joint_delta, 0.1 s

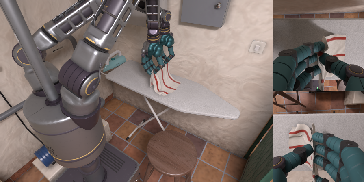R joints -3 35 0 109 -31 39 -60, 649 -168 1066, 3 3 -100, 5 100 3, 0, tips 0 -28 228, 37 -4 231, 0 0 232, -37 -4 230. L joints -35 70 -23 58 5 58 110, 819 -178 1063, 5 -4 -100, -4 -100 4, 0, tips 0 16 230, 37 5 230, 0 -12 236, -37 4 231. Torso joints 232. Camera -275 -721 1747, 61 47 -64, 58 -81 -5

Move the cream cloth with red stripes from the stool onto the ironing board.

R480538501490501489528500t500505498i500500500m500496498r500500500 L529509502497501510477500t500487494i500499500m500513495r500501499
